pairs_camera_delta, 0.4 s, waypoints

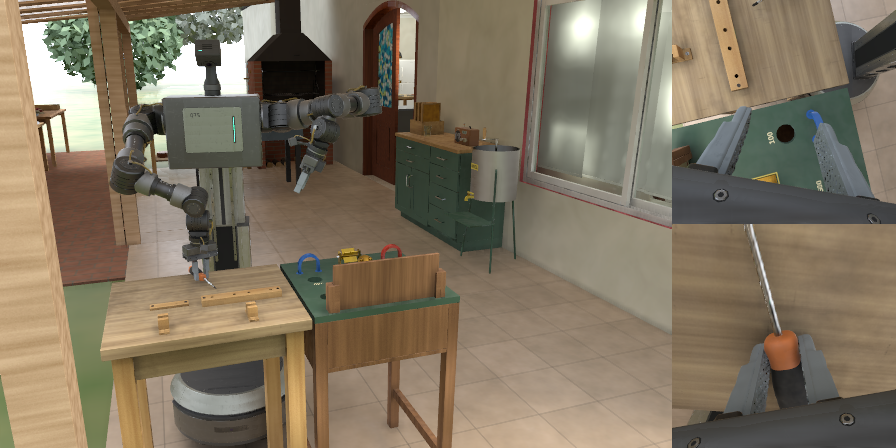R -478 183 1989, -3 94 33, -80 18 -57, 26. L -120 -124 1878, -42 86 30, 14 -27 95, 56. Base. Camera 747, -1 -96 -28

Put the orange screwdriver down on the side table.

R: position x=+1 y=+9 z=+3 rotation rx=+0.1 ry=+0.0 rz=+0.0 grip=-26 | L: position x=+0 y=+0 z=+0 | base forward=+0 left=+0 turn_left=+0.0
